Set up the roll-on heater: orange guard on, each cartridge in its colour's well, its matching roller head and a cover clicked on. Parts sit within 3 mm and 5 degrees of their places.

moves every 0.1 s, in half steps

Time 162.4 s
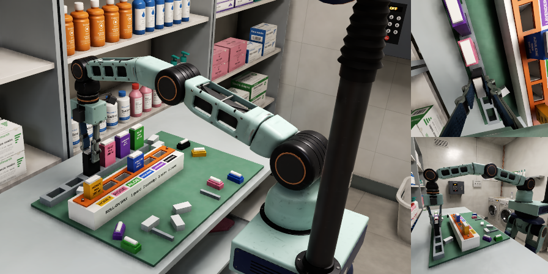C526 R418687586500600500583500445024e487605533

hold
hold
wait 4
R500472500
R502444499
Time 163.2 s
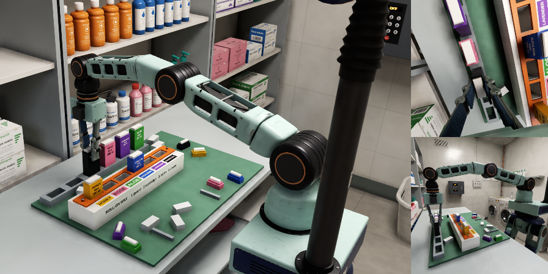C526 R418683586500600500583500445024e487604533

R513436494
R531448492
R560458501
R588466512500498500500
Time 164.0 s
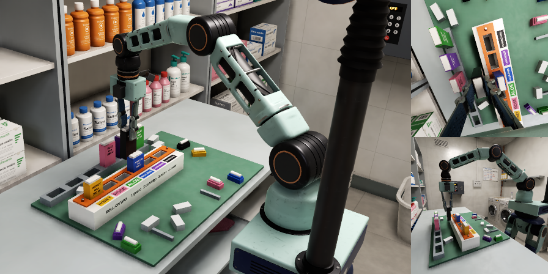C526 R449668594500600500584500445024e505573532

R597488547499498498500
R597490545499498498500
R580494535e544484517
R560498525e535488514
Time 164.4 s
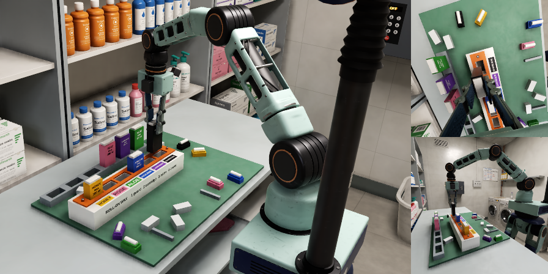C526 R468667602500600500585500447024e515567535

R533500514
R509498504
hold
hold
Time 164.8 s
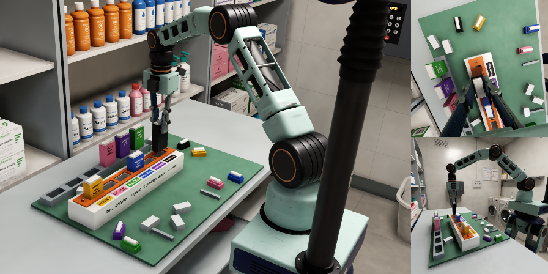C526 R471667604500600500585500447024e517567536

R500506500500498500500
R500514500
R500518500
R498516501
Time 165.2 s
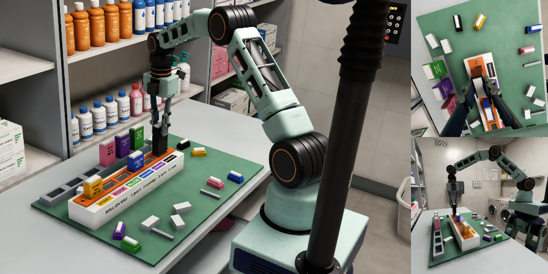C526 R471670604500600500585499447024e517567536

R500516500
R500518500
R500522500
R500522500
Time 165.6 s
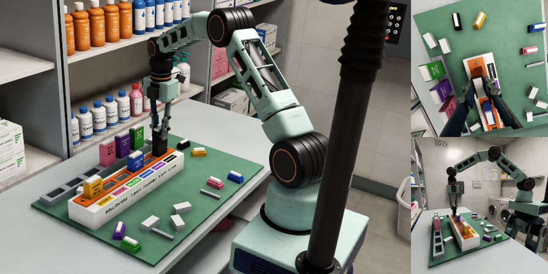C526 R471673604500600500585500447024e516569537

R500520500
hold
hold
hold
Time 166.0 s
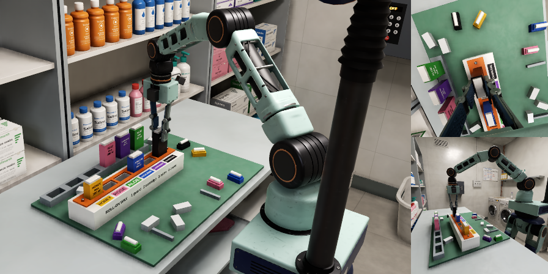C526 R471674604500600500585500447024e516569538

R500528500
R500548500
R500556500
R500552500
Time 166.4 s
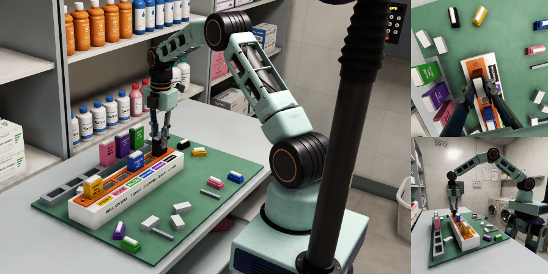C526 R471681604500600500585500447024e515572539

R500546500
R500540500
R500532500
hold
hold
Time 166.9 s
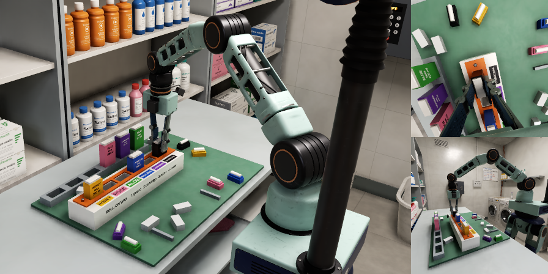C526 R471684604500600500585500447024e514574540

R499522498
R499512498498500499519
R499510498
R500506500
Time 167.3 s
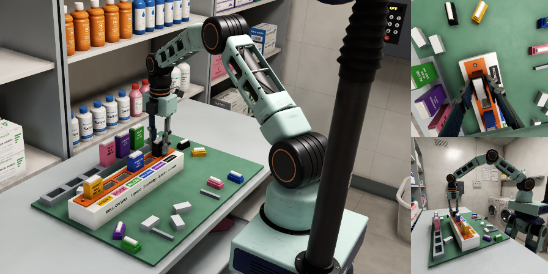C526 R471685604501600499585498447042e514574540

hold
hold
hold
R500474500
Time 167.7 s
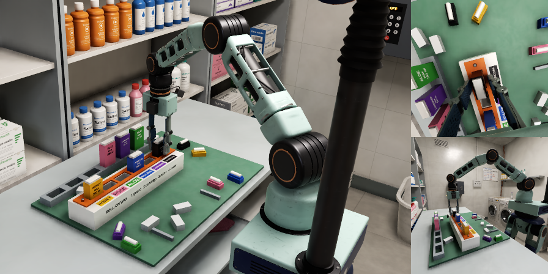C526 R471685603501600499585499447043e514574540

R500448500
R498434499
R490440494500500500500
R464460483
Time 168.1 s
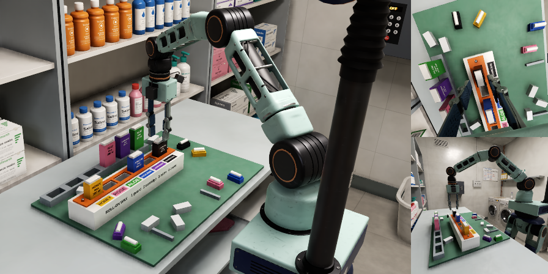C526 R469671603500600499585499447043e516569537

R437482467
R418498457500500500500
R414504457
R413506453
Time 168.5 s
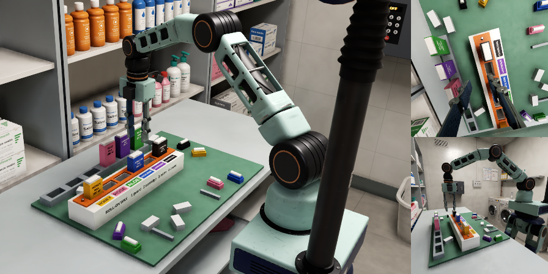C526 R452670593501600499585499447043e508571533

R411508453
R411508453501500502500
R411508453
R414508455
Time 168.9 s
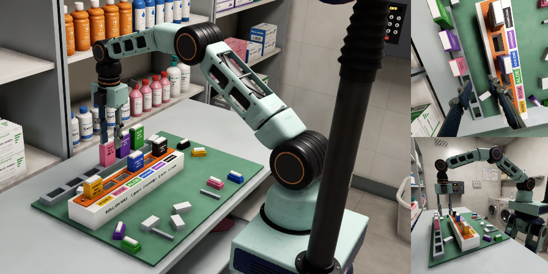C526 R432672583500600500585499447043e498578529

R414508455
R411508453501500502500
R416506456
R430504463
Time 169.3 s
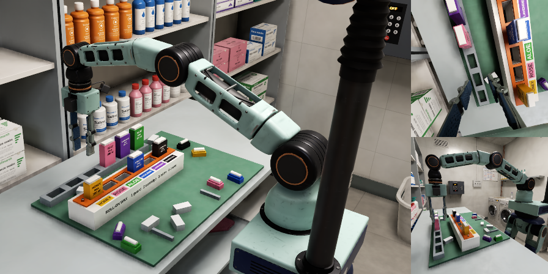C526 R414673573500600500585500447043e487590525

R448502475
R474502488
R491502496
hold
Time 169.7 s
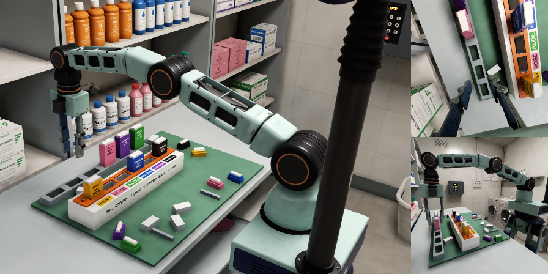C526 R409674570500600500585500447043e483598524

hold
hold
B500498500
B500493500
B500487500
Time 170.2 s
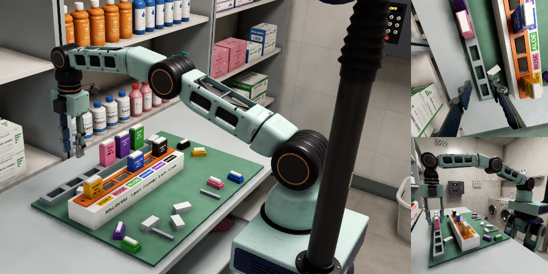C526 R409674571500600500585500447043e484598525

B500482500
B500478501
B500474501
B500470501
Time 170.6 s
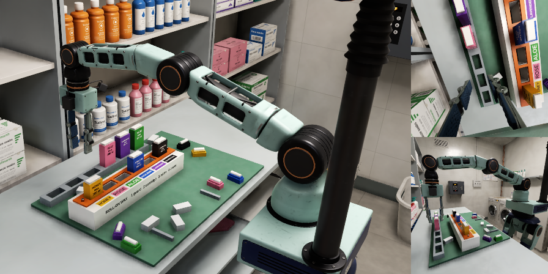C526 R414674579500600500585500447043e489598533

B500467500
B501465500
B501465501
R500500500 B500464501
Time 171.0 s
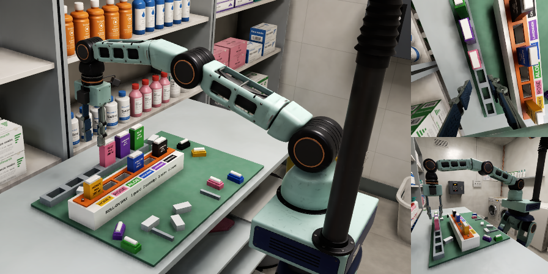C526 R422674592499600500585500447043e497598546

B500464501
B500465500
B500467500
B500469501
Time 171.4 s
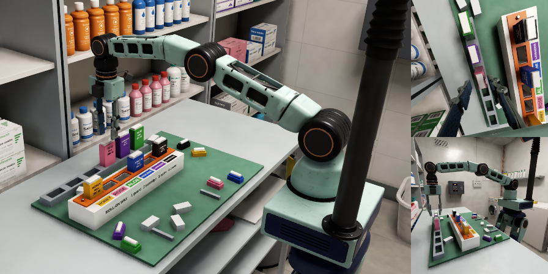C526 R430674605499600500585500447043e505597559

B500473501
B500477500
B500481500
B500485501
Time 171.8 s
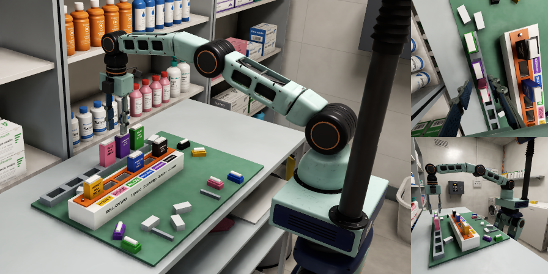C526 R435674613499600500585500448043e510597568

B500490501
hold
hold
hold
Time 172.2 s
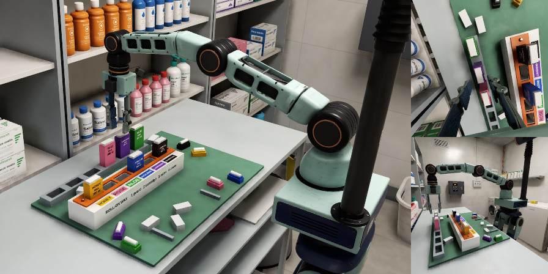C526 R437674615499600500585500448043e512597570

hold
hold
R503486505
R507476511
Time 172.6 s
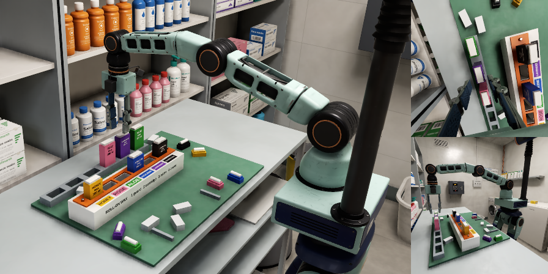C526 R437673615500600500585500448043e512597570

R508492514499502498500
R507518511
R503524505
hold
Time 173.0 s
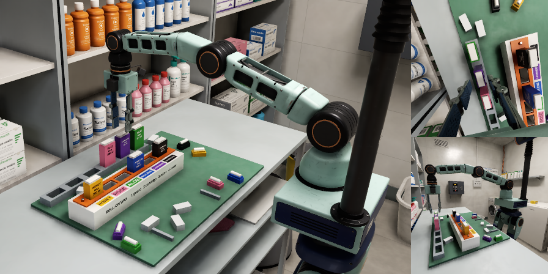C526 R438674618501600499585499447043e512599571

hold
hold
R502520499500504500500
R503542497500510500500
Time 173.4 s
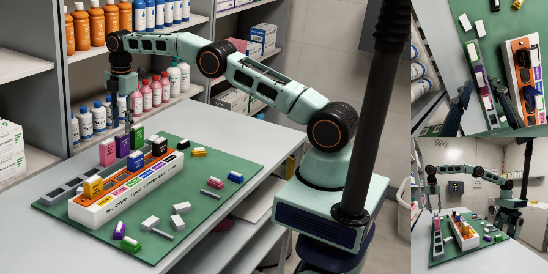C526 R438675618500600500584500446043e512599571

R501552498
R499548498
R500536500
R500522500
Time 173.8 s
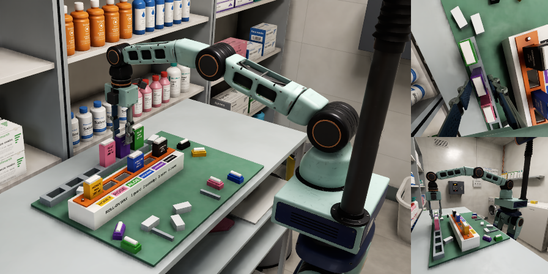C526 R439685617501600499582499443043e511601571

hold
R500502500
R500500500501500502460
R500500500500500500460
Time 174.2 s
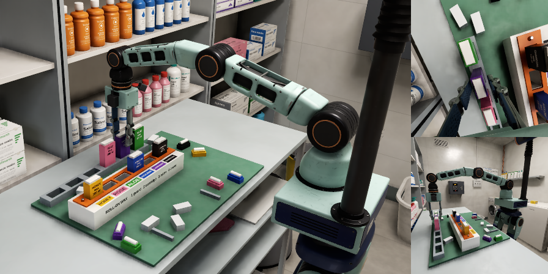C526 R439687617500600500582500443043e511601571

R500498500500500500460
R500500500500500500464
hold
hold
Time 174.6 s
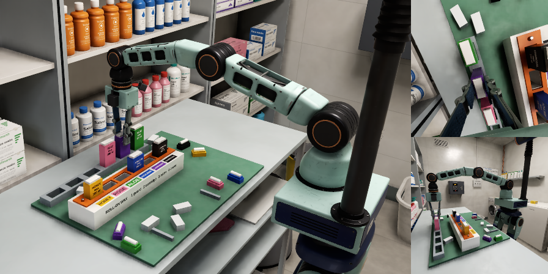C526 R439686617500600500582500443024e511601571

R500500500
hold
hold
R500470500
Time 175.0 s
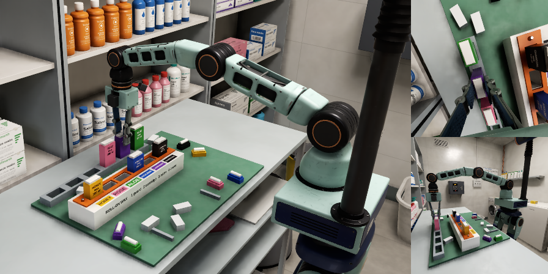C526 R439686617500600499582499443024e511601571

R503440495
R516420473500498500500
R530424451
R545434434500498500500
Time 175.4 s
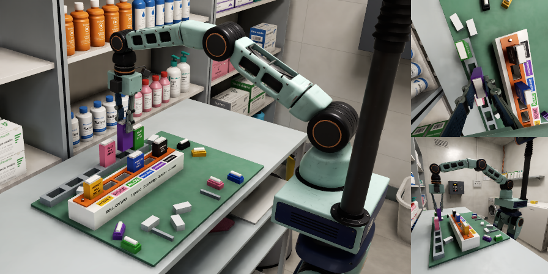C526 R443670610499600500583500444024e515586567

R557454427499496498500
R567476424499496498500
R572490427
R567502441499498498500
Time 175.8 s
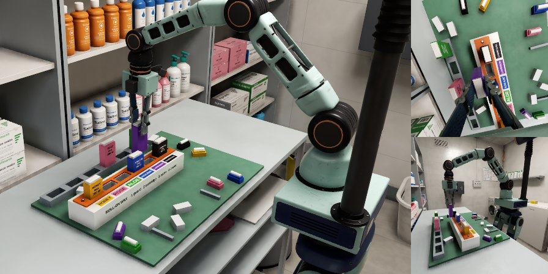C526 R457665594499600501584501446024e527562555

R553508459
R529508478497498497500
hold
R500502500
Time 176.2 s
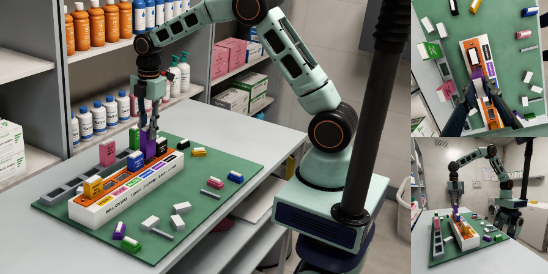C526 R463667590500600500585500447024e531557552

hold
hold
R500506500
R500516500
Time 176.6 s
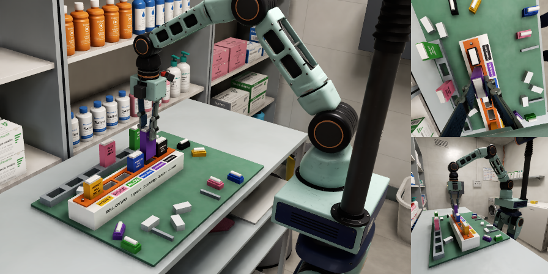C526 R463668590500600500585499447024e531558552

R502518499
R502516499
R500514500
R498518501
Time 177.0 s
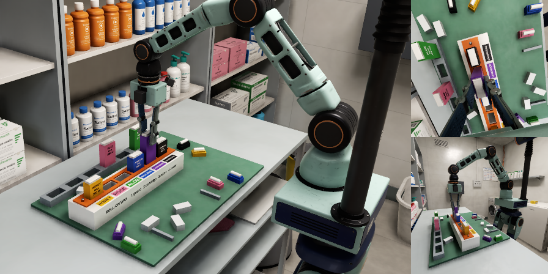C526 R463672591500600500585500447024e530559553

R500520500
R502522499
R502522499
R500522500
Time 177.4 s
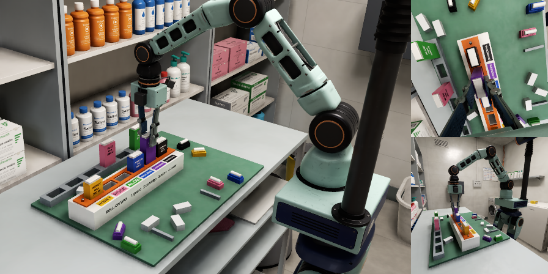C526 R463673590500600500585500447024e529560553

hold
hold
R500540500500500500500
R500560500
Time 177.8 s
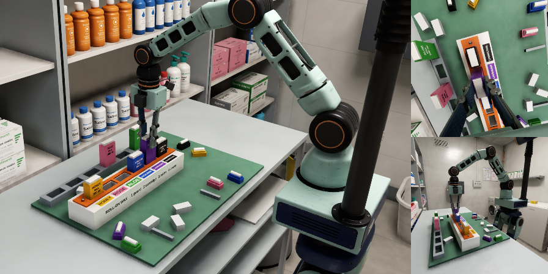C526 R463676591500600500585500447024e528560554

R500566500
R500560500
R500556500
R500550500
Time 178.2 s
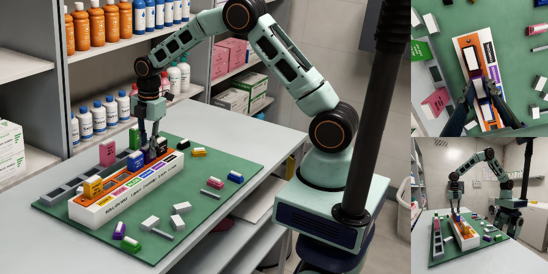C526 R463684591500600500585500447024e525564555

R500538500
hold
hold
R500522500
R500512500500500500519
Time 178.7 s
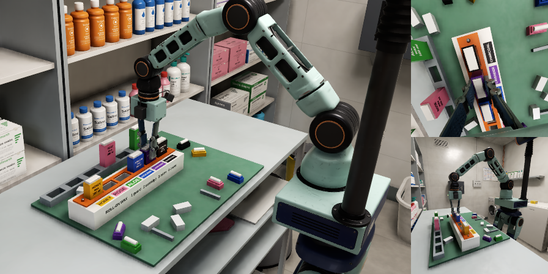C526 R463684591500600500585500447024e525564555

R500510500
hold
hold
hold
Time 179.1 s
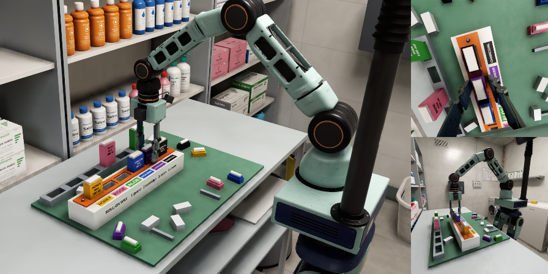C526 R463685591500600500585500447043e525564555

hold
hold
R500474500e511490501
R500450500e520480497
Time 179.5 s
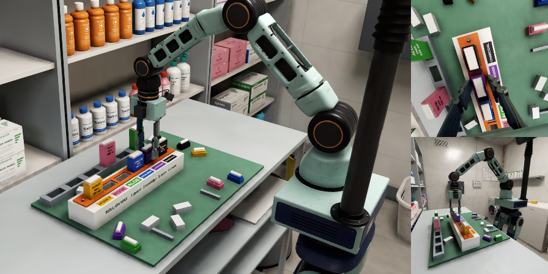C526 R463681591500600500585500447043e526563555

R501436502e521476492
R492438502
R466458511
R439486520
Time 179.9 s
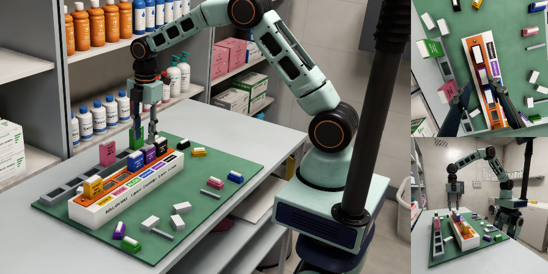C526 R458670592500600500585500447043e528561554

R418506528499500498500
R409514530
R408514528
R410514528
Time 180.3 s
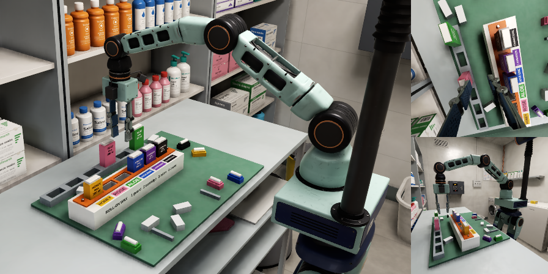C526 R439672598501600499585499447043e515579559

R424512524
R441508520
R466502513
hold
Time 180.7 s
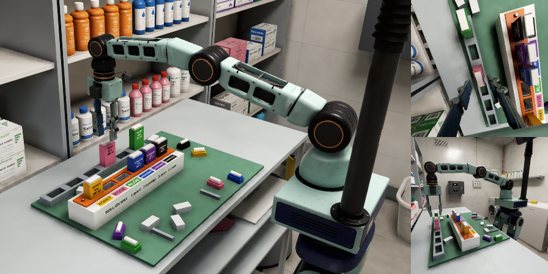C526 R428674602501600500585499447043e507601563

hold
hold
hold
hold
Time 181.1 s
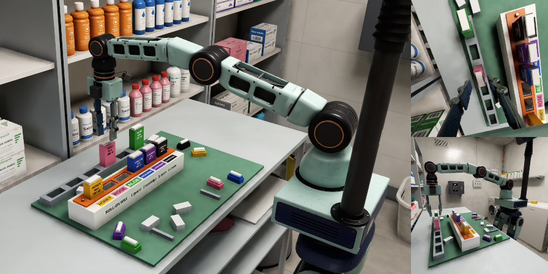C526 R428674602500600500585500447043e507601563

R500522500500506500500
R502544499500510500500
R502554499
R500546500500502500500
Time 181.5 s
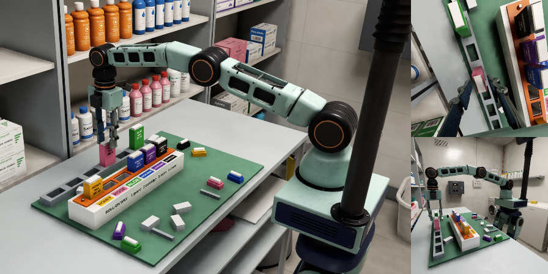C526 R429682602501600500582499443043e506602563

R500536500
R500522500
R500510500
hold
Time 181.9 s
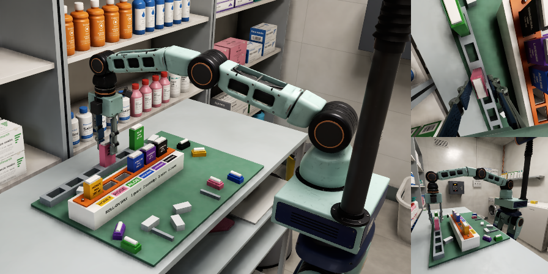C526 R429687602501600500582499443043e506604563

hold
R500500500500500500460
R500500500500500500460
R500500500500500500460
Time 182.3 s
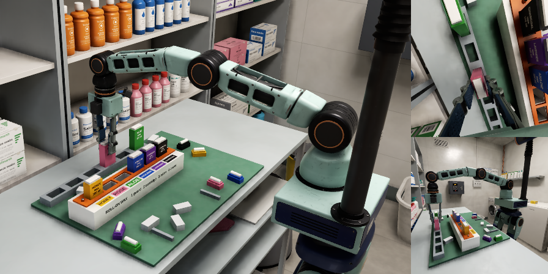C526 R429687602501600500582499443025e506604563

hold
hold
hold
hold
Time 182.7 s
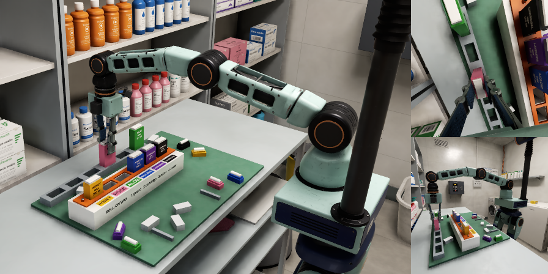C526 R429687602501600500582499443024e506604563

hold
R500474500
R499446498
R502434491
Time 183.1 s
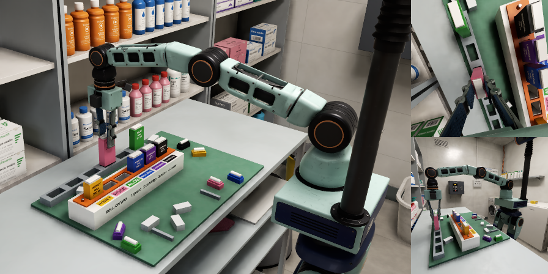C526 R428679601500600500582499443024e506602563

R505440478
R510454450500498500500
R514466420
R518476404502498499500
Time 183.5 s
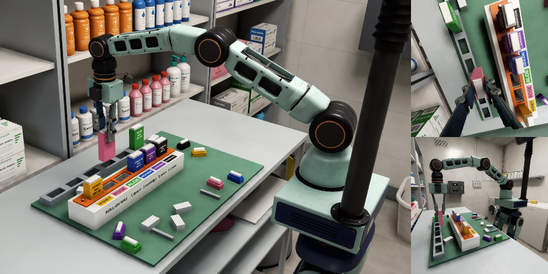C526 R431670588500600500583500444024e510586556

R518482402
R518486402498498499500
R518488402498496499500
R518490404
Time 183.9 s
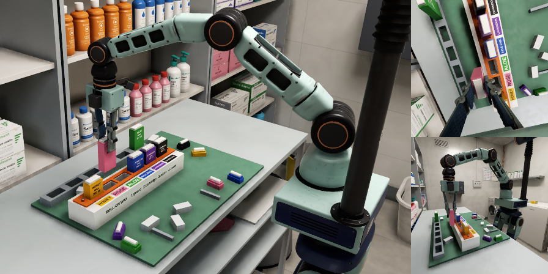C526 R435668567500600500584500446024e514572544

R518492404500498500500e521462461
R516496421
R512498443499498498500
R504498468
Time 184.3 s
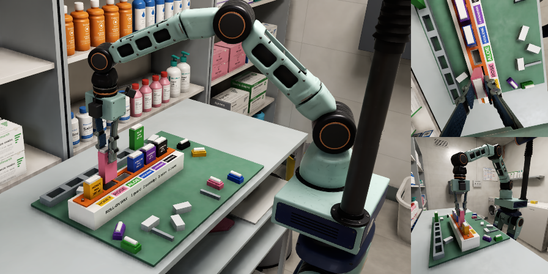C526 R438667551501600501585500447024e518565537

hold
R501498502498500501500
R501500502
hold
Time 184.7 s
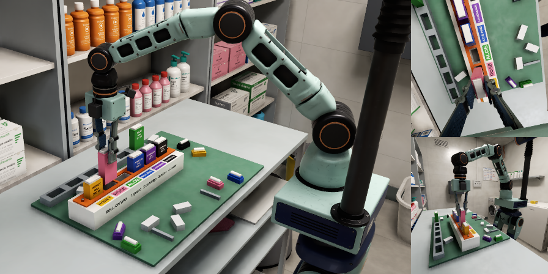C526 R438667551500600500585499447024e518565536

R500506500
R502514499
R502516499
R502516499
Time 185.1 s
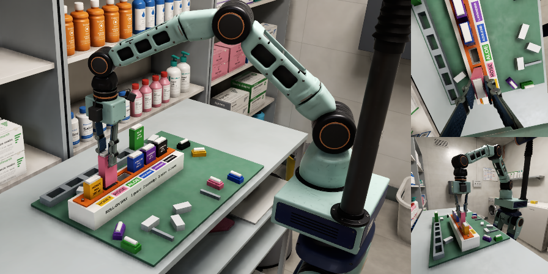C526 R438670551500600500585499447024e518566536

R500516500
R500518500
R500520500
R500520500
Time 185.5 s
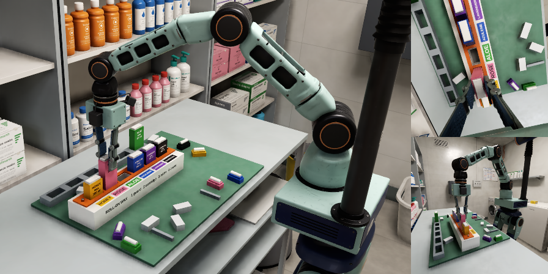C526 R438673551500600500585500447024e517567537

R500520500
hold
R500518500502500499500
hold
